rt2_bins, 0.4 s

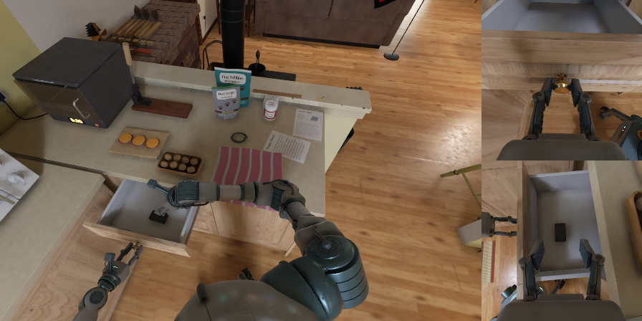R 512 38 954, 47 44 -77, 69 -72 1, 63. L 470 218 797, 65 -60 -47, -69 -73 -1, 33. Base. Head -31 54. Camera 54 -35 1735, 50 -30 -81, -51 -86 0

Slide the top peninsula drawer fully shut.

0 98 95 156 129 128 128 87 128 128 128 128 128 128 192 128 128 128 128 128
